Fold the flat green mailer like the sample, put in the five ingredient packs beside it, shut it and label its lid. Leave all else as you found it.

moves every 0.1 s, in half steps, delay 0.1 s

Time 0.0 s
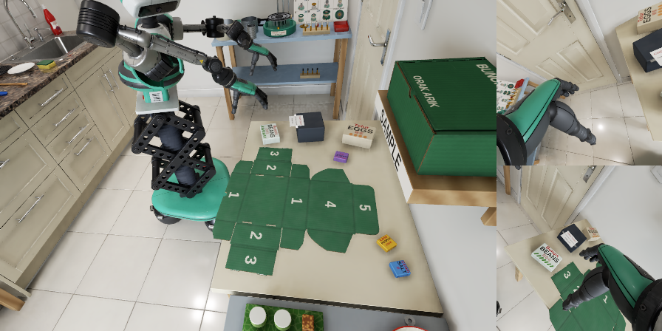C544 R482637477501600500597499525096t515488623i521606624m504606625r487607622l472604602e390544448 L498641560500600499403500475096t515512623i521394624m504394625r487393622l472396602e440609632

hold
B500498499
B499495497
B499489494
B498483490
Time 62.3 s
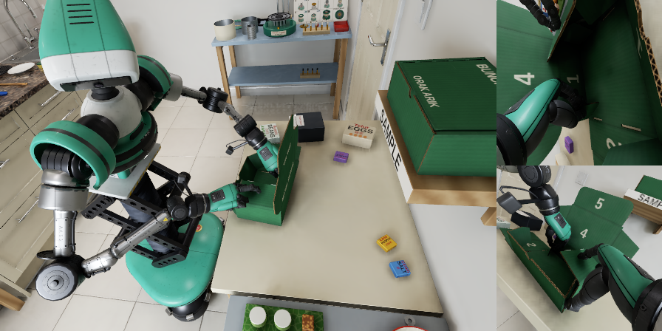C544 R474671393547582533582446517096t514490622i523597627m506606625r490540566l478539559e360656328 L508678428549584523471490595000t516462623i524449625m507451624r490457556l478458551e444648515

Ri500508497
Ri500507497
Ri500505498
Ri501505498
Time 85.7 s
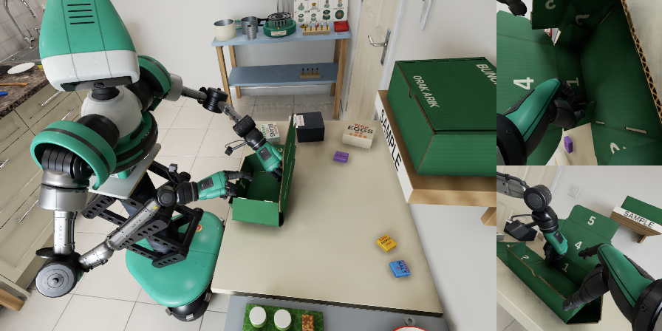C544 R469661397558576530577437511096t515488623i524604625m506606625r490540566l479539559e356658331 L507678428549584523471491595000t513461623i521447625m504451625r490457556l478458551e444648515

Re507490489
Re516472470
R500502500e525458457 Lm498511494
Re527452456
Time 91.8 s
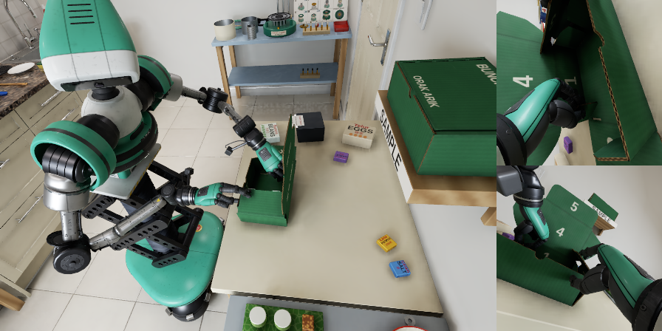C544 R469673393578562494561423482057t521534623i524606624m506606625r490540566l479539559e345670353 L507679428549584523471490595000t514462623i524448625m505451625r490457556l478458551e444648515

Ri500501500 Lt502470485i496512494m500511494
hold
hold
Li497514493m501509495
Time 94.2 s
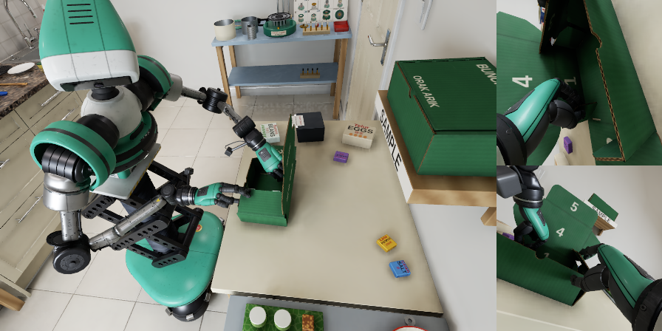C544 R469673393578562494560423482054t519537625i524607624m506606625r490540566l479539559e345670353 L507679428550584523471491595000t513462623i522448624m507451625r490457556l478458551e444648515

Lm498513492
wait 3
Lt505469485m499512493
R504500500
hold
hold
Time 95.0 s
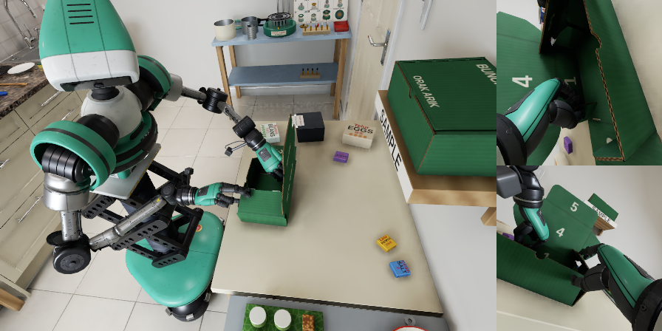C544 R469673393578562494560422482054t519537625i524607624m506606625r490540566l479539559e345670353 L507679428550584523471491595000t513462623i522448624m506451625r490457556l478458551e444648515

R504502500500496502500
R505502495499476510500e514472436
R507502491498452518500
R507500491497442525500 Lt506469485m499513492
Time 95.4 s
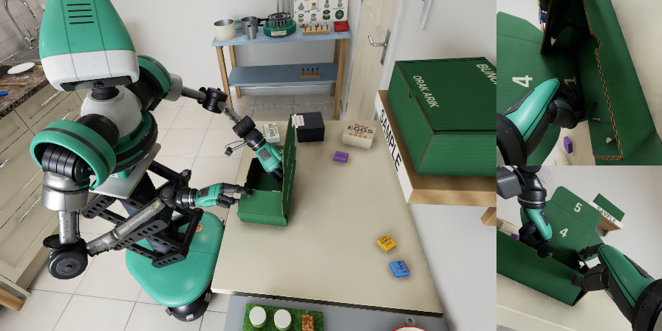C544 R470673393574567507568427493053t519538624i524607624m506606625r490540566l479539559e349664340 L507679428550584523471491595000t513462623i522448624m506451625r490457556l478458551e443648515

R507502493496444529500t500501500
R507502495492452531500
R507504495488462536500 Lm500511494
R509504493485470538500
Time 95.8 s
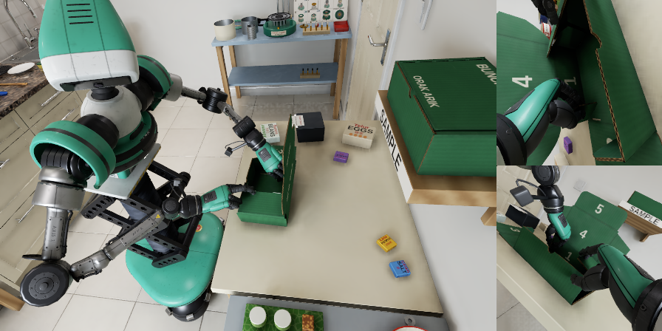C544 R470673392555580525578440520053t519539624i524607624m506606625r490540566l479539559e360646320 L507679428550584523471491595000t513462623i522448624m505451625r490457556l478458551e443648515

R511504493479476539500e569438471
R510504497474482537500 Lm499513493
R508506503470488534500
R509506505466494531500
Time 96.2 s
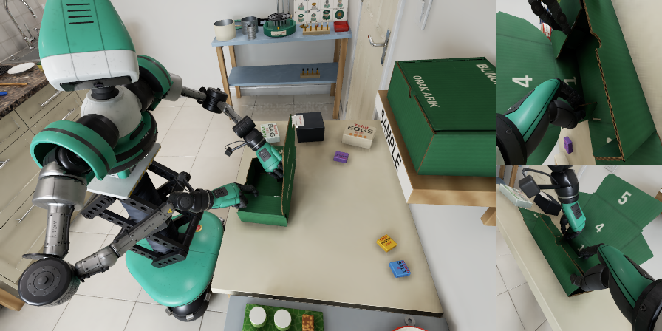C544 R471674392525596515586471542053t520539624i524607624m506606625r490540566l479539559e378633313 L507679428550584523471491595000t514462623i522448624m506451625r490457556l478458551e443648515

R507508505463498529500 Lm499513492
R506508503463500527500
R506512501463502527500
R506516499469504524500m500497502 Li498513494m500512493
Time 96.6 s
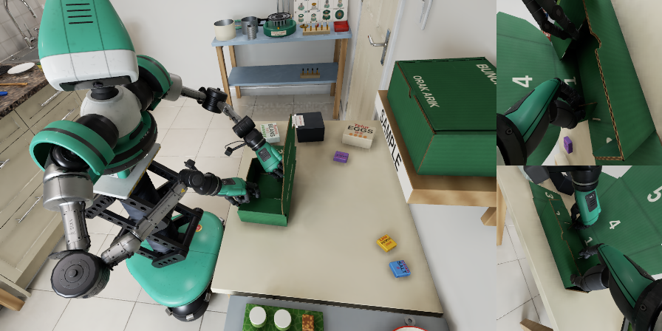C544 R471673392511599493588494547054t520538625i524607624m507608623r490540566l479539559e389635317 L506679428550584523471491595000t513462623i522448624m505451625r490457556l478458551e443648515

Rt500501500
Rt499501500m500497502
Li496511495
hold
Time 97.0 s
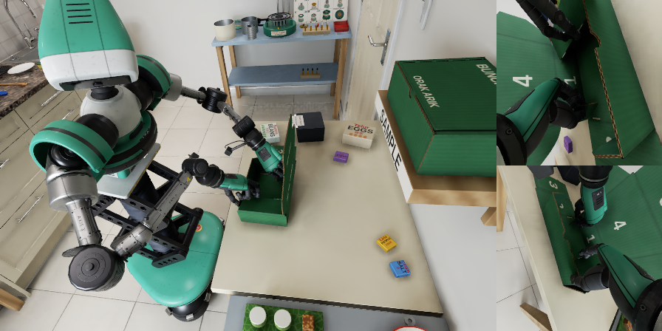C544 R471672393506598483588502547055t520538625i524607624m506608623r490540566l479539559e397636320 L506679428550584523471491595000t514462623i525449624m505451625r490457556l478458551e443648515

R503522492499506508500
R501516492504510501500 Lt507469485i497513494m500512492
R501508490509514493500
R501502490513516488500
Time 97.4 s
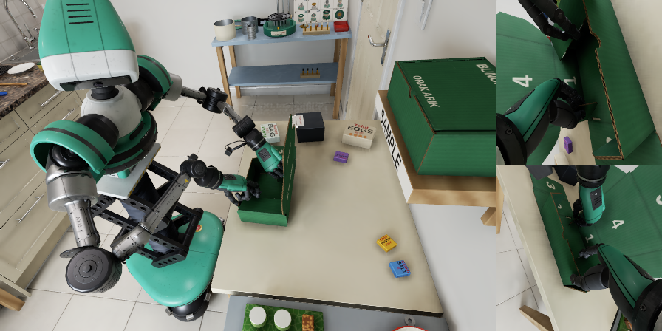C544 R471673392509599486590498544055t519539625i524607624m508610623r490540566l479539559e395637320 L506679428550584523471491595000t513462623i523448624m505451625r490457556l478458551e443648515

R500500488516520484500
R499502488520524481500m499498501 Lm500511494
R497504488522526481500m500499500
R497506488522526479500 Lm499513492
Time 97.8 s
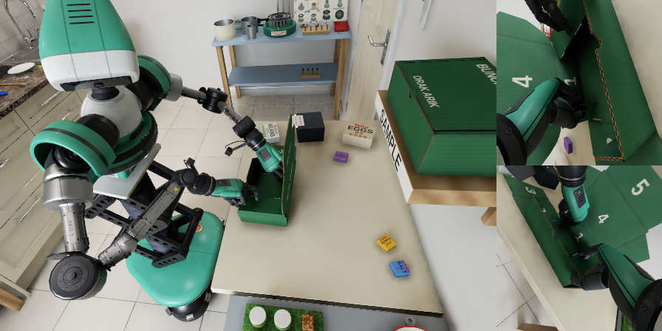C544 R470673390522597498594479526053t520539625i524607624m507606625r490540566l479539559e384637316 L507679428550584523471491595000t514462623i523448624m508451625r490457556l478458551e444648515

R497506490516520482500 L500516502m496517489
R500504496509510491500e485498496 L500512502
R502506500 L502508502m498514491
R504506501 L502504502
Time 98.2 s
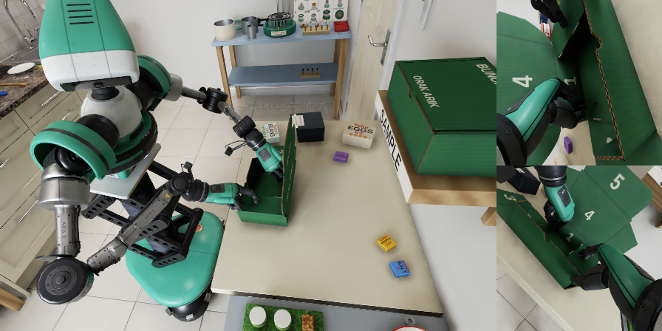C544 R470673389531595503594469515053t519538625i524607624m507606625r490540566l479539559e380637315 L507679428549584523471490595000t514462623i523448624m506451625r490457556l478458551e444648515

R505504505 L502504502
R503504512
R504504516
R504504516
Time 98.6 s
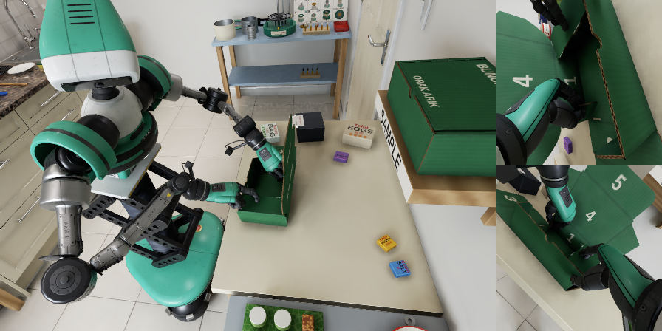C544 R471674391530595503594470515054t519538625i524607624m507606625r490540566l479539559e381639316 L507679428549584523471490595000t515462623i523448625m506451625r490457556l478458551e444648515

R504502516m500499501
R504502516
R503502512
R503502506
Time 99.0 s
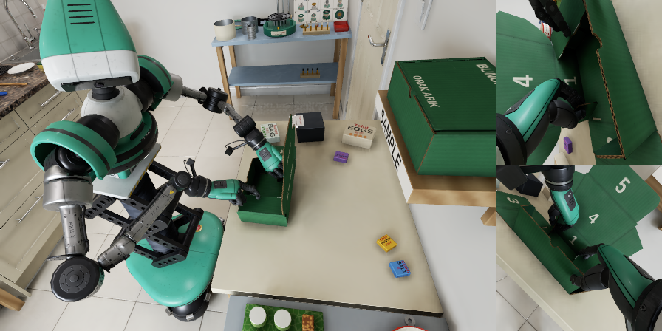C544 R471674394530595503594470515054t519538625i524607624m507606625r490540566l479539559e384642318 L507679428549584523471490595000t515462623i523448625m506451625r490457556l478458551e444648515

hold
hold
R502504500t500501500 L502506502
R502506500t500501500 L502510502
R502508500t500499500i500501500m500501500 L502512502
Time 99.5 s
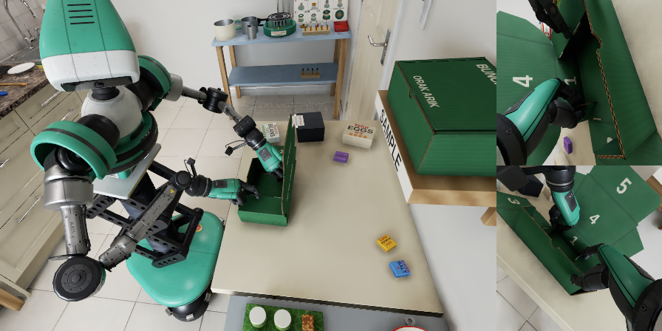C544 R471674394530595503594470515054t519538625i524607624m507606625r490540566l479539559e384642319 L507679428549584523471490595000t515462623i523448625m506451625r490457556l478458551e444648515

Rt500498500i500502499m500501500
Rt500497500i500502499m500499500 L502512502
R502504498t500497500m500499500
Rt498487499i500502499
